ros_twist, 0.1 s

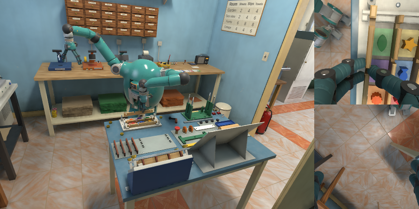R 373 -481 407, 0 0 -100, 0 100 0, 126, tips 0 -75 146, 12 74 147, -12 74 147. L 362 117 91, -5 2 -100, 81 58 -3, 1, tips 0 10 145, 12 -8 146, -12 -8 146. Base. Camera 1600 472 805, -88 -17 -45, -24 97 9

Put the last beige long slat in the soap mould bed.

right_twist: {linear: {x: 0.000, y: 0.000, z: 0.000}, angular: {x: 0.00, y: 0.00, z: 0.00}}
right_gripper: {position: 0.126}
right_thumb: {thumb_x: 0.000, thumb_y: 0.000, thumb_z: 0.000}
right_index: {index_x: 0.000, index_y: 0.000, index_z: 0.000}
right_middle: {middle_x: 0.000, middle_y: 0.000, middle_z: 0.000}
left_twist: {linear: {x: 0.000, y: 0.000, z: -0.053}, angular: {x: -0.04, y: 0.01, z: 0.01}}
left_gripper: {position: 0.000}
left_thumb: {thumb_x: 0.000, thumb_y: 0.000, thumb_z: 0.000}
left_index: {index_x: 0.000, index_y: 0.000, index_z: 0.000}
left_middle: {middle_x: 0.000, middle_y: 0.000, middle_z: 0.000}
cmd_vel: {linear: {x: 0.000, y: 0.000}, angular: {z: 0.00}}
